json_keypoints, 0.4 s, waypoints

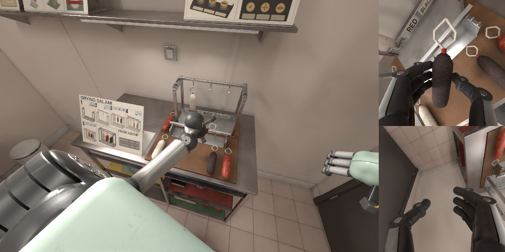R 526 -234 1197, 49 -1 -87, 1 100 -1, 45, tips 0 -32 145, 23 31 146, 0 31 147, -23 31 146. L 581 270 1004, 51 13 -85, -46 -80 -40, 35, tips 0 27 144, 23 -25 146, 0 -26 147, -23 -25 147. Base. Camera 122 43 1588, 58 37 -72, 54 -84 0
{"right": {"points": [466.6, -232.7, 1301.7, 525.3, -266.6, 1197.5, 525.9, -201.2, 1197.0], "thumb": [0.0, -32.4, 144.5], "index": [23.0, 31.4, 146.4], "middle": [0.0, 30.7, 146.7], "ring": [-23.0, 31.1, 146.4]}, "left": {"points": [519.9, 254.3, 1106.1, 567.9, 248.4, 992.9, 593.2, 292.3, 1014.8], "thumb": [0.0, 27.3, 144.3], "index": [23.0, -25.1, 146.3], "middle": [0.0, -25.5, 146.7], "ring": [-23.0, -25.2, 146.9]}, "base": [0.0, 0.0, 0.000]}

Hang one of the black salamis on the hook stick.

{"right": {"points": [466.9, -232.3, 1301.8, 525.5, -266.5, 1197.4, 526.1, -200.7, 1197.0], "thumb": [0.0, -32.4, 144.4], "index": [23.0, 31.0, 146.3], "middle": [0.0, 31.0, 146.4], "ring": [-23.0, 31.3, 146.2]}, "left": {"points": [562.9, 227.5, 1111.3, 646.9, 233.1, 1023.4, 652.0, 269.9, 1040.0], "thumb": [0.0, 9.1, 138.5], "index": [23.0, -15.5, 144.1], "middle": [0.0, -15.8, 144.2], "ring": [-23.0, -15.5, 144.4]}, "base": [-0.1, -0.1, 0.000]}
